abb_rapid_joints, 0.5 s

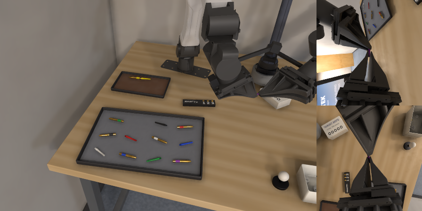R joints 31 15 93 66 62 88, 305 -10 938, -17 45 -88, 83 54 11, 5. L joints 51 -24 150 -9 104 99, 293 12 940, 73 -52 -45, -39 23 -89, 6. Camera 958 11 1398, -69 -33 -64, -43 90 0
T_ROB_R: MoveAbsJ [31.4,15.4,92.7,66.2,61.8,88.4], vmax, fine, tool0;
T_ROB_R: g_MoveTo 4.6;
T_ROB_L: MoveAbsJ [50.8,-23.8,150.5,-9.2,103.7,99.2], vmax, fine, tool0;
T_ROB_L: g_MoveTo 6.1;

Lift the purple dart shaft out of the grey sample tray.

T_ROB_R: MoveAbsJ [31.4,15.4,92.7,66.2,61.7,88.4], vmax, fine, tool0;
T_ROB_R: g_MoveTo 21.8;
T_ROB_L: g_MoveTo 0.0;
